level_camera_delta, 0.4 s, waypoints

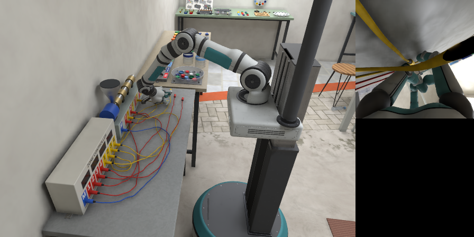R -80 854 1482, 45 70 56, 44 -72 54, 38, tips 0 28 100, 19 -6 146, 15 20 106, -17 21 107, -20 -6 147. Base. Camera 872, 0 56 83, 100 0 0

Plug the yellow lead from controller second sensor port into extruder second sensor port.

R500503502500496500501t500500500i501499501m500500500r500501501l500498500 B500500500
